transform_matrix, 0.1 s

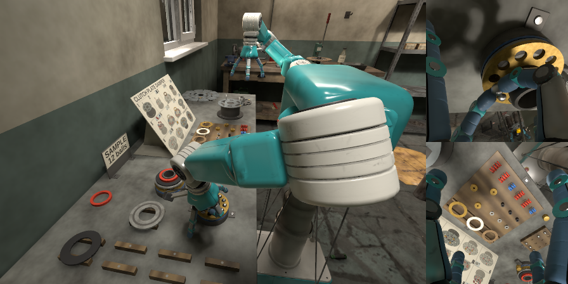R 280 -292 1152, 0 0 -100, 0 100 0, 126, tips 0 -72 123, 71 0 123, 0 71 123, -71 0 123. L 376 314 899, -15 -23 -96, 84 -54 0, 8, tips 0 11 110, 83 0 119, 0 -11 110, -79 0 120. Camera 318 713 1366, 11 -85 -51, -99 -13 1
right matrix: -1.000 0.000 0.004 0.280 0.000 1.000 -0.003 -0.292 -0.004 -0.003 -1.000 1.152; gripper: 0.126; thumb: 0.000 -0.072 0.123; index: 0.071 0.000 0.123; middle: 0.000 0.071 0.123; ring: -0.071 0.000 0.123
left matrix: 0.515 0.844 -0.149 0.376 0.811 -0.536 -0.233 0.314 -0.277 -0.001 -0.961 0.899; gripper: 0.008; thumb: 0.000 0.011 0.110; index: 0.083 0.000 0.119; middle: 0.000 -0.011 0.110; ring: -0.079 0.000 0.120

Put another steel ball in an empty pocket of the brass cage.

right matrix: -1.000 -0.001 0.004 0.280 -0.001 1.000 -0.003 -0.292 -0.004 -0.003 -1.000 1.152
left matrix: 0.515 0.844 -0.150 0.375 0.811 -0.537 -0.233 0.313 -0.277 -0.002 -0.961 0.890; gripper: 0.000; thumb: 0.000 0.009 0.110; index: 0.085 0.000 0.117; middle: 0.000 -0.009 0.110
